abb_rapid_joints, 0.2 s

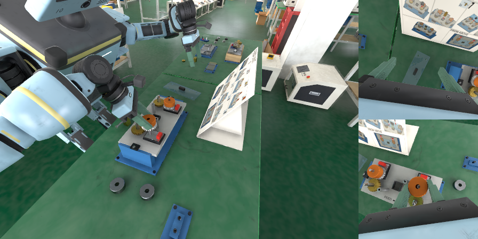R joints 124 50 -80 135 -107 79 57, 457 -130 166, 46 27 -84, 50 -86 0, 46. L joints 107 63 -51 121 -97 106 53, 480 320 197, 31 0 -95, 1 -100 0, 110. Torso joints 349. Base. Camera 683 -446 533, -25 68 -69, 93 36 2
T_ROB_R: MoveAbsJ [123.7,49.8,-79.6,135.2,-106.9,79.2,56.6], vmax, fine, tool0;
T_ROB_R: g_MoveTo 45.8;
T_ROB_L: MoveAbsJ [107.1,62.9,-51.1,121.3,-97.3,105.6,53.3], vmax, fine, tool0;
T_ROB_L: g_MoveTo 110.0;
Set_torso [348.9];
Set_base [0.0,0.0,0.0];

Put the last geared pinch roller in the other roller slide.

T_ROB_R: MoveAbsJ [122.7,50.0,-80.1,135.5,-108.4,78.7,56.9], vmax, fine, tool0;
T_ROB_R: g_MoveTo 31.7;
Set_base [0.2,0.0,0.0];
